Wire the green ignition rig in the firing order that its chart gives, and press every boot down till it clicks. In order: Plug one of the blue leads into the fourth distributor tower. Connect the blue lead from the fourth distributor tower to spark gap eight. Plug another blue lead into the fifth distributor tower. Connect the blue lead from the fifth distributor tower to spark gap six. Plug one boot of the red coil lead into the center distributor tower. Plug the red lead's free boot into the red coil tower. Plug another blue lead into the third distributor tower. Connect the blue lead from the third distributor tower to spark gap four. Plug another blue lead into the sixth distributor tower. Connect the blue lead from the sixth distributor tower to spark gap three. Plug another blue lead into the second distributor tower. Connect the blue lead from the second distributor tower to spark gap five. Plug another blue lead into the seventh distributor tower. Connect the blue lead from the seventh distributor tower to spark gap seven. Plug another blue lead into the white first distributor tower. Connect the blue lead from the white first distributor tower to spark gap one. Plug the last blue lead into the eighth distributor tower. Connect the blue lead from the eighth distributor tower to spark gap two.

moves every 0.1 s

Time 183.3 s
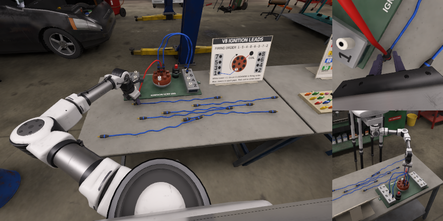C553 R455650380512598518578502437029e417580285 E494552

R500500500500500501471
hold
R500500500500500500500
hold
hold
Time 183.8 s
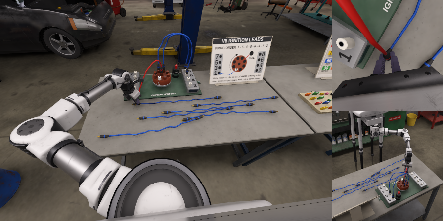C553 R455650380511598518578503437016e417580286 E494552

hold
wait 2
R500495500
R501490501
R503482503501498500500
R508476507503496499500
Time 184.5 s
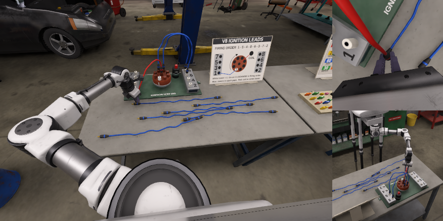C553 R455645381511598518578503438015e417578286 E494552

R516473514505493499500e503487505
R525474521506490498500e508487515
R534475528507488498500e512487521
R540477533508487498500e516488526
R545476535510486498500e520489530
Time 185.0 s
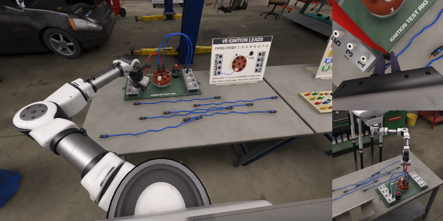C553 R470632393509594532589507454015e423571294 E494552

R548475536511484497500e523488531
R548475536511482497500e527488533
R547475537511481497500e531488534
R545476540512482497500e535489534
R544478542512483497500e540492535
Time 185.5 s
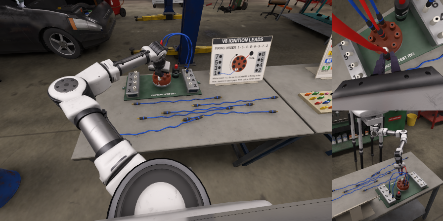C553 R495618413500585552599508487015e438565312 E494552

R541483544511484498500e546496536
R539487546510485498500e550500535
R535492546509486498500e551505531
R530497545508488498500e552506527
R523502541507489499500
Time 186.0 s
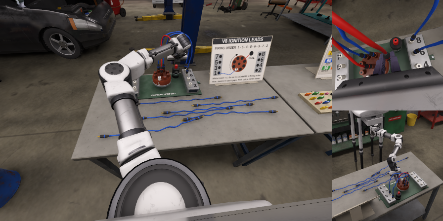C553 R516612437488576564599503514015e465565329 E494552

R517506537507490499500
R509511530506492499500
R503514525504494499500
R498513517
R497509510
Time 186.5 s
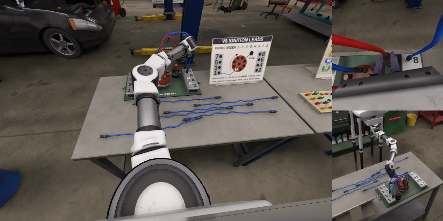C553 R521616451481570568596500527015e484572335 E494552

hold
R499502501
hold
hold
hold
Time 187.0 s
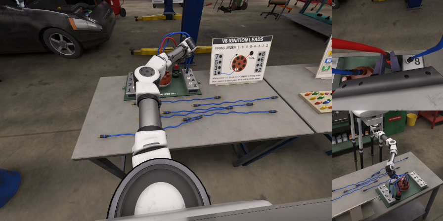C553 R520618453481570568596500527015e484573335 E494552

R499504500
R499508500
R499509500501499500500
R500509500
R500509500
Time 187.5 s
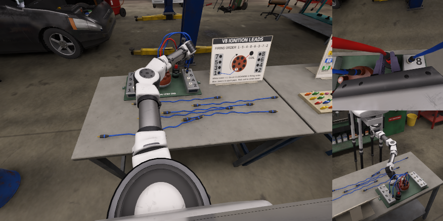C553 R520622453480570569596500528015e484575336 E494552

R500510500
R500511500e501501500
R500514500
R500513500
R500515501
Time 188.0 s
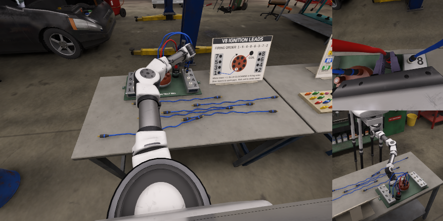C553 R520623453480568570596499528015e484576336 E494552

R500515501
hold
R500508500
R500504500
R500501500
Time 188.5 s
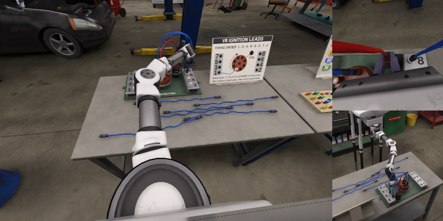C553 R520624453480569570596500528015e484576336 E494552

R500499500
R500498500
hold
hold
R500498500500500500510
hold
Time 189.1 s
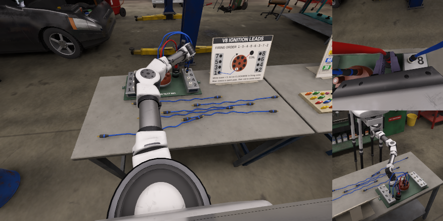C553 R520624453480570569596500528015e484576335 E494552

hold
hold
hold
hold
R500499498
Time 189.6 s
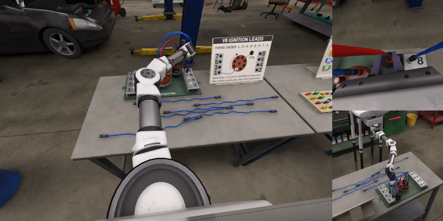C553 R520624453480570569596500528025e484576336 E494552

R501496495
R503491489498502502500
R506487482495505504500
R508487474490509506500
R511492466485513509500e492481497
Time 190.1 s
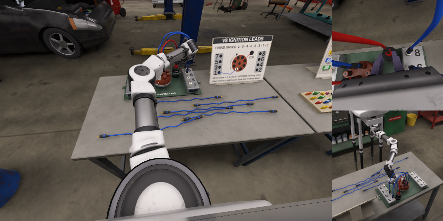C553 R522619445481574565598507521025e480571334 E494552

R515498460481516512500
R517504455478518513500
R519509452477519514505
R519513452477519514500e509494501
R520515455478519514500e515497503
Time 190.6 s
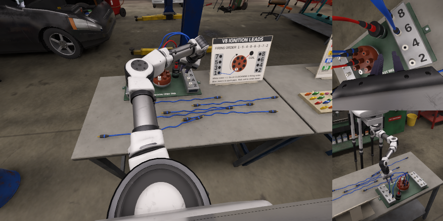C553 R531622422478589540593531482025e480566334 E494552

R520516459478519514500e521500504
R520516464477519514500e528504505
R519514469477519514500e533506505
R520513472477519514500e538509504
R521512473478519514500e542509503
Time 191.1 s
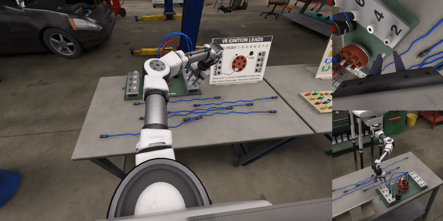C553 R541630403464592513570536438030e495568336 E494552

R522510473478519514520
R523508472478519514500
R523509469478519514500e544508495
R522511466479518514500e543501492
R518512468481517513500e536501491
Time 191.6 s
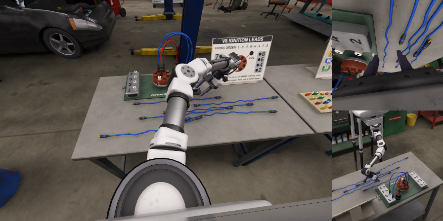C553 R552634389444583495538520410050e518572334 E494552

R511515472483515511500e528508494
R505516480486512508500
R501513489491508506500
R499508495495504503500
R499504498
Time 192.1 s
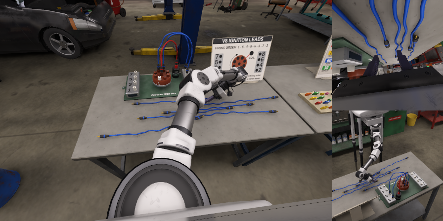C553 R556641378429570490515500401050e527576332 E494552

hold
hold
R495504499501500500479
R490509498501501499500
R486515498
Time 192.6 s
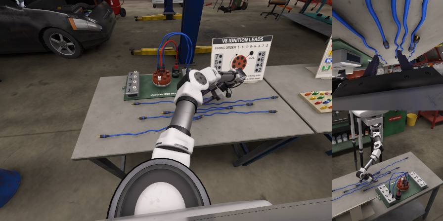C553 R555643377429570490514501401050e524576333 E494552

R485517498500501499500
R489518498
R494516499
R497513499
R498509500
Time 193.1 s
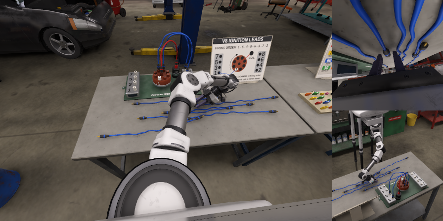C553 R549651377430571491513501401029e519580335 E494552

hold
R500501500
R500500500500500500471
hold
hold
hold
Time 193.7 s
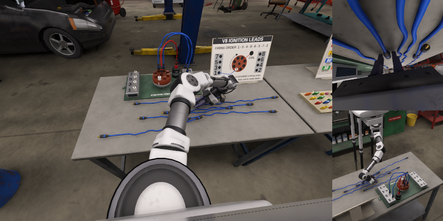C553 R549653377430571491513501401017e519580335 E494552

hold
hold
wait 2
R500496500
R500490500500500499500
R498482502503498497500e491483502
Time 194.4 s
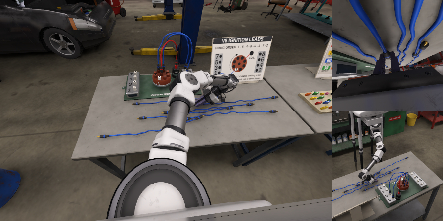C553 R549651376430571491513501401015e518579335 E494552

R494477505506495495500
R486475511510491493500
R478477516513487490500
R471480521516485487500
R465482523517484485500e445476497
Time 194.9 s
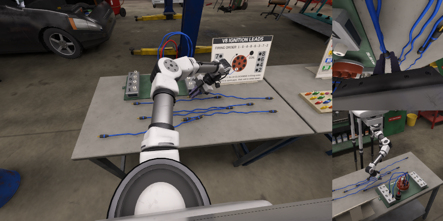C553 R540639383444583496532517407015e501567336 E494552

R462483523518483484500e441476492
R461484522519483484500e441479488
R461483520520483485500e442483484
R461481520520483485500e443484479
R462480519519483484500e448486477
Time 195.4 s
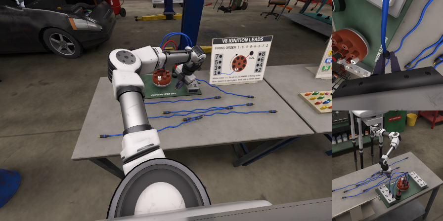C553 R517629396471594517568533435015e470556329 E494552

R462480519519482484500e452488475
R463479520519482484500
R464479521519483484500
R465480523520483485500
R466481525520483485500e470500477
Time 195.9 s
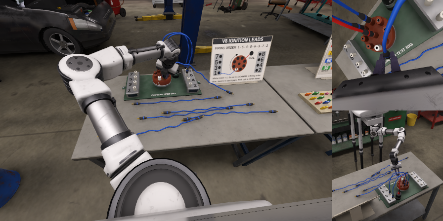C553 R499619406487590541591527468015e447553316 E494552

R469483529519483485500e476503481
R471486532519483485500e480510486
R475493534518484486500e486516493
R479500534517486487500e491519498
R486507530513489490500
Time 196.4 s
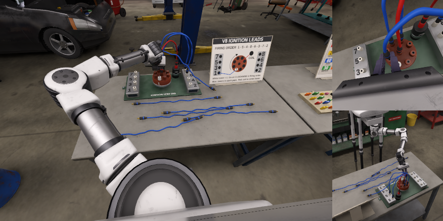C553 R484614425493573568600504505015e438559310 E494552

R492512525509493493500
R497511517505496497500
R498508510502498499500
R500504504
hold
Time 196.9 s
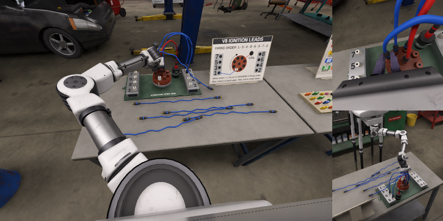C553 R482618431493569572599499511015e439566313 E494552

hold
hold
R500500500
R500501500
R501503500501500500500
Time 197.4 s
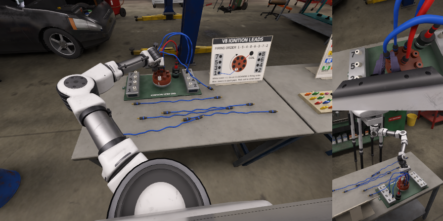C553 R482619431493569572599499511015e439566313 E494552

R501505500
R501507500
R500509500
R500510500e500502500
R500510500
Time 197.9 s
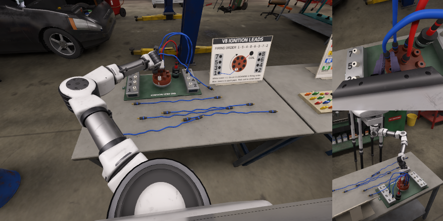C553 R483623432493568573599499511015e439568313 E494552

R500511500
R500514500
R500513500
R500515500
hold
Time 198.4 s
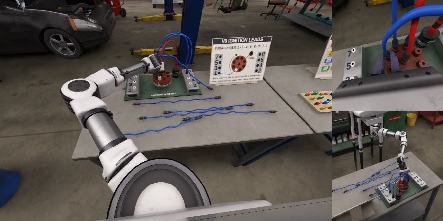C553 R482625432493567574599499510015e439570314 E494552

hold
R500507500
R500504500
R500501500
R500498500
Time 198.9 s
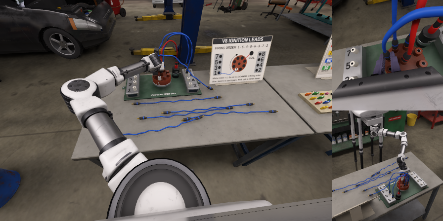C553 R482625431493568573599499511015e439570313 E494552

hold
hold
hold
hold
R501498500501500500510
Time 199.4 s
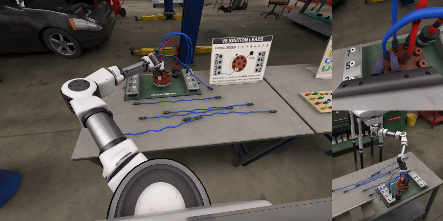C553 R482625431493569572599499511015e439570313 E494552

hold
hold
R500498500
hold
hold
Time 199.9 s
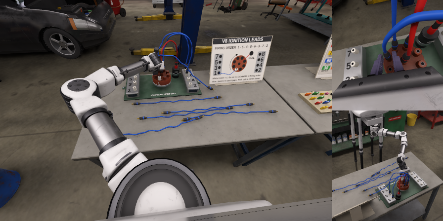C553 R483624432493568573599499511025e439570313 E494552

hold
R500498497
R501494493e497492496
R502488486498499499500e495487493
R505485478497497498500e493485490
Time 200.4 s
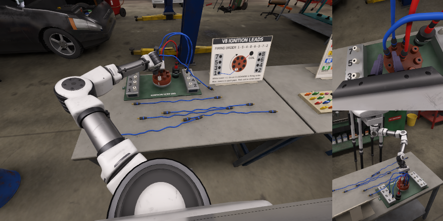C553 R483622428493569572599499511025e438567312 E494552

R512486470494493495500e495484491
R520489465490490492505e500485496
R533497466486486488500e509490506
R545505470484483486500
R555512479482481485500
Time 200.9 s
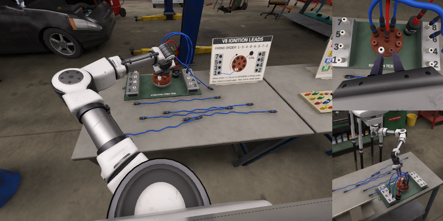C553 R500619410493584553592485537029e440561312 E494552

R560516488481480485500e540511534
R563516496481480485500e547514535
R563515501481481485500e551518533
R564514505482481484500e555519530
R566512507483481484520e559518526
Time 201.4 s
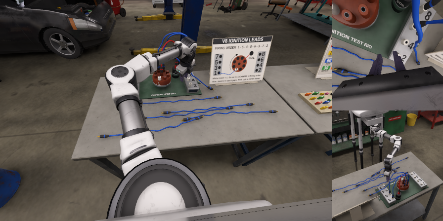C553 R530626409504597523569480570030e465569330 E494552

R566511507483481485500e563519522
R565508506483482485500e563518516
R562507503484483486500
R557507500486484487500
R547510496488485489500
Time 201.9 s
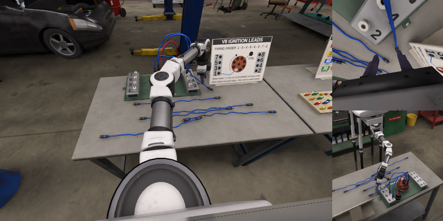C553 R567632410529596496535493593050e498579337 E494552

R535513494490487491500
R521513496493491493500
R511511497496495496500
R504506499499498498500
R501502500500500499500
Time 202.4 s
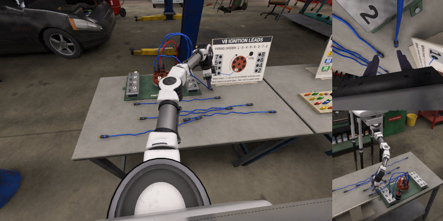C553 R575638408537592491524500597050e506585336 E494552

hold
R500500500
hold
B505497500
B514491500
B520488500
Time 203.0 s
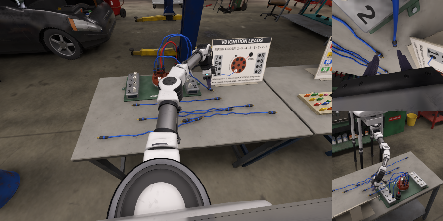C553 R575637409538592491524500597050e506585337 E494552

B516490500
hold
hold
hold
hold
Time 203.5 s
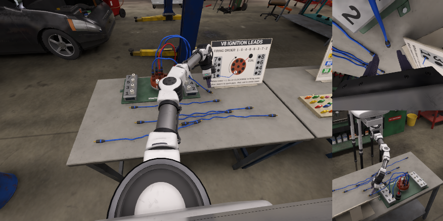C553 R575637409537592491524500597050e506585337 E494552

hold
hold
hold
R503504500500500500479
R506510500500499500500
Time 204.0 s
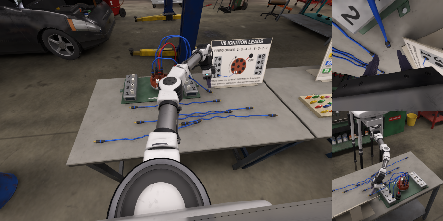C553 R575638409537592491524500597050e507585336 E494552

R510517499
R511522499500499500500
R510524499500499500500
R506522500500499500500
R502518500
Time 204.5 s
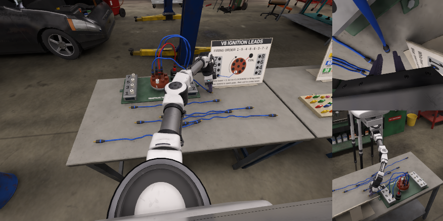C553 R580648408538592491523500597029e512590335 E494552

R500515500
R499511501
R499508500
hold
hold
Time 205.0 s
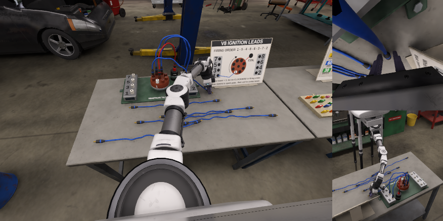C553 R580654408538592491522500597029e513593335 E494552

hold
R500500501500500500471
hold
hold
hold
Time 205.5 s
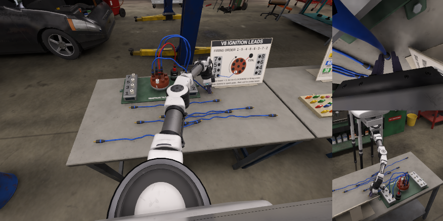C553 R580654408538592491522500597016e513593335 E494552

hold
hold
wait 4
R500502499
hold
R500502500
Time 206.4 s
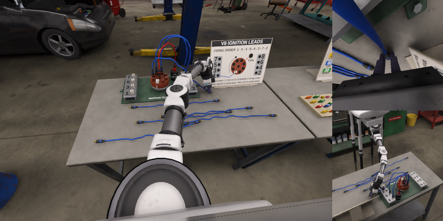C553 R580654408538592492522500597015e513593335 E494552

hold
R500502500
hold
R500498500
R500493500
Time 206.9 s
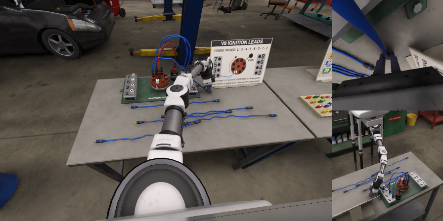C553 R580654408538592491522500597015e513593335 E494552

R498484500502501503500
R495477499504504506500
R490474499507507512500e493477503
R483473500511510518500
R474473501513512523500
